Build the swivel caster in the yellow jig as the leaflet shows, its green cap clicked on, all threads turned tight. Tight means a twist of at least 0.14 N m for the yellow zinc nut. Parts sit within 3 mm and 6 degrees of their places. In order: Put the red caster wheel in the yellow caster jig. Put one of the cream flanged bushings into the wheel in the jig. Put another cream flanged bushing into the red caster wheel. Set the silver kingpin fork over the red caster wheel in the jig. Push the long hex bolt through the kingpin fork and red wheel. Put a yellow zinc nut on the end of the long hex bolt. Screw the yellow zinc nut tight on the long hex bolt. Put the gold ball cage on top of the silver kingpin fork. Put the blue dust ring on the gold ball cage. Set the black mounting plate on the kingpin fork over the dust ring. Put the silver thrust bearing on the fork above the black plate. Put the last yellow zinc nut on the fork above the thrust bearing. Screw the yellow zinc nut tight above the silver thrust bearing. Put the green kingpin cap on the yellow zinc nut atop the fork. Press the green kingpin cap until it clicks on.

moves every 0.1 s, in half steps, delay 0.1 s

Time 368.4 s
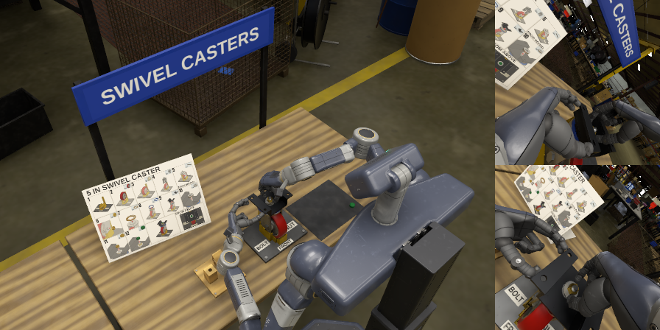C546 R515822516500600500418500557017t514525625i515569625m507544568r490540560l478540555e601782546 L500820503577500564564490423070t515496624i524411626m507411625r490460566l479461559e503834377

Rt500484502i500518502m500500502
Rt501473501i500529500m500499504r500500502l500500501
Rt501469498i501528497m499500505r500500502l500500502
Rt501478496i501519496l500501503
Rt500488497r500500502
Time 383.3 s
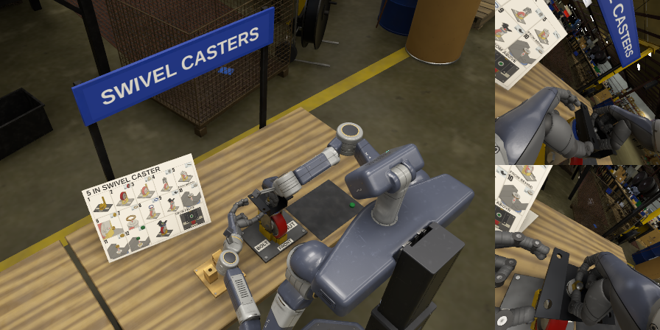C546 R516826516501600501475500597006t516531607i521560609m507543565r490540558l478541553e583770539 L500820503577500564564490423069t515495624i524411626m507411625r490460566l479461559e503834377

R504504498499540502500e469464478 Lt500502500
R501504498499536502500e473464479
R501504498498524503500t503514492m500501499r500502499l500501499
hold
hold
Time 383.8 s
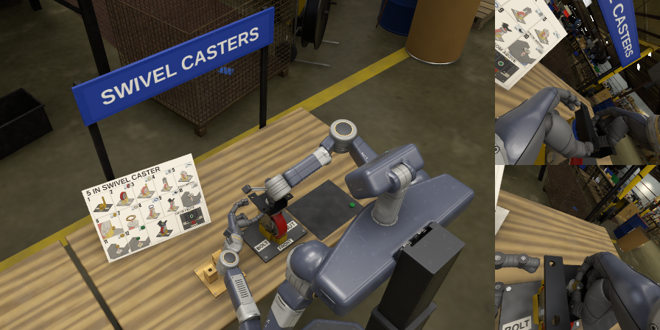C546 R516826516501600501500499600006t516531607i521560609m507544563r489541556l478542551e577763535 L500820503577499564564490423069t515495624i524411626m507411625r490460566l479461559e503834378

Rt503511495i500486492
Rt501504498i500495498
Rt500499500i501501500r500499500
Rt500497501i502502500
Rt500496500i501503500
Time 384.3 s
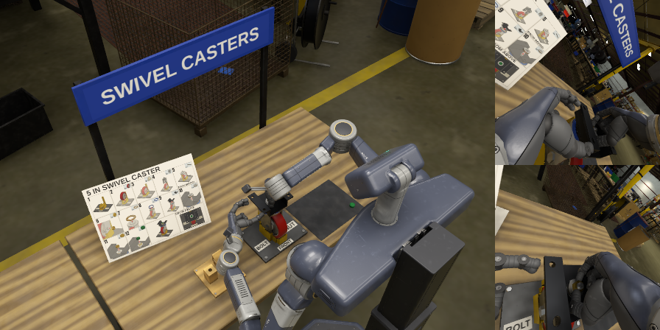C546 R516826516501600500500500600008t517530607i520562609m507544563r490541556l478542551e577763535 L500820503577500564563490423070t515496624i524411626m507411625r490460566l479461559e503834377

R503502500t499495501i500504500
Rt500495500i499508499m500499505r500500504l500500503
Rt500498499i497508498m500498507r500499505l500499504
Ri497505499m500498508r500500510l501498506
Ri498500500m500500506r501500509l501499503 Lt500499500
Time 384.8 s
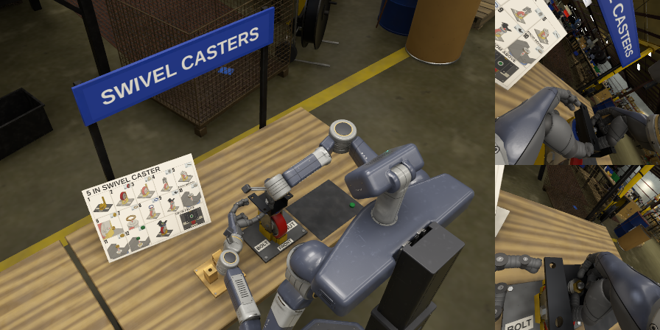C546 R516826516500600500500500600016t516525607i518571608m507542569r490539560l478541555e577764535 L500820503577500564564490423071t515497624i524411626m507411625r490460566l479461559e503834377

Ri499498500m500501504r501501508
R505500503t502499500m500501503r501502507l501499503e503486500
R505496503t502498500r500503506e504478498
R506494502r499503506e504480498
R503490500e502480497
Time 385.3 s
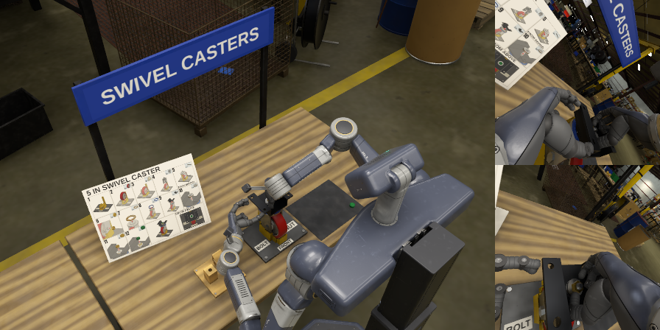C546 R516825516500600500500500600016t517525606i517569608m506543574r490541570l479539559e578760534 L500821503577500564564490423070t515496624i524411626m507411625r490460566l479461559e503834377

Rr499501501l500500501
Rr500500498
R503498500r500500497
Rr500499497
R503498500500496500500r500500498
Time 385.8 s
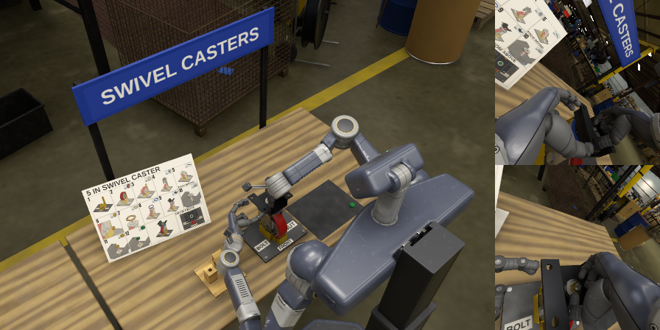C546 R516824516500600500500500600016t518525606i517569608m507543574r490541569l479539560e578758534 L500820503577500564564490423070t515496624i524411626m507411625r490460566l479461559e503834377

R503498500500482500500r500500498
R503498500500464500500r500500498 Lt500499500
R502498501500444500500
R502500501500430500500r500499499e560488530
R503500502499422502500
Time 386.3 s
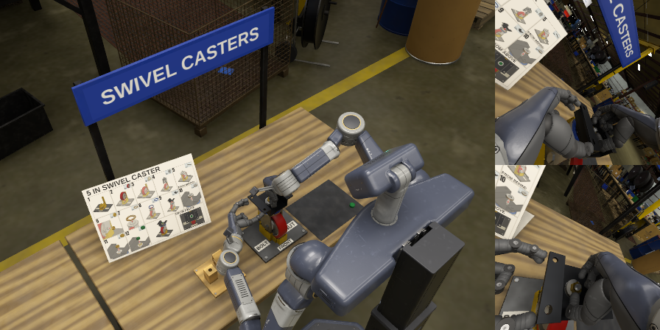C546 R516824516501600500453500588016t518525606i517569608m507543574r490541567l479539560e587756539 L500820503577500564564490423070t515496624i524411626m507411625r490460566l479461559e503834377

R504498501499420502500e579498530
R504498501500428500500
R502500501500438500500
R500508500499458502500
R503514500499478502500t500504500i501496500
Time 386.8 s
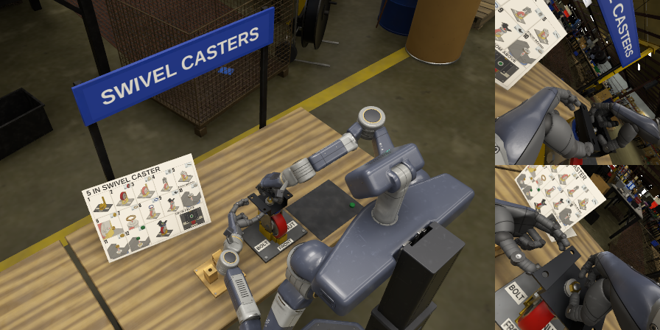C546 R516824517500600500415500552016t518525606i517569608m507543574r490540567l479539560e604758545 L500820503577500564564490423070t515496624i524411626m507411625r490460566l479461559e503834377

R503510500500490500500t500505500i501495500
hold
Ri500495500
Rt499497500i500495500
Ri500495500
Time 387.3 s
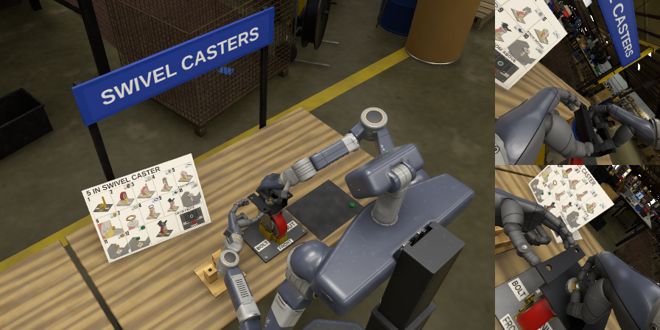C546 R516826517500600500412500548009t517528606i518561608m507543574r490540567l479539560e605760546 L500820503577500564564490423070t515496624i524411626m507411625r490460566l479461559e503834377

Rt500497500i501495500
Rt501506498i501496497m500500499r500500498l500500499
Rt502512496i502491494m500500497r500500497l500500497
Rt502516494i503487492r500500497l501500497
R504498498500502500500t501514494m500500497r500500497e498492499
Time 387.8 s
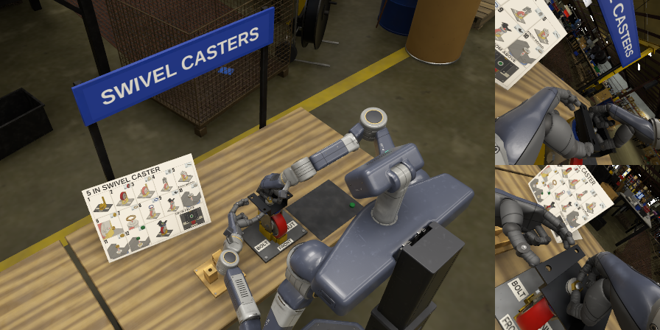C546 R516826517501600500413501548007t518530606i521560608m507543572r490540564l479539557e605760546 L500820503577500564564490423070t515496624i524411626m507411625r490460566l479461559e503834377

R502498497500514500500t501515493i501485491m500500497r500500497l501501498
R499500494502528501500m500500497l501500498
R500500497502534501500t504514493i495484490m500500497r500500497l500500498
R503500500500534500500i503484491m500500497l500500498
R502500501500534500500e466494489
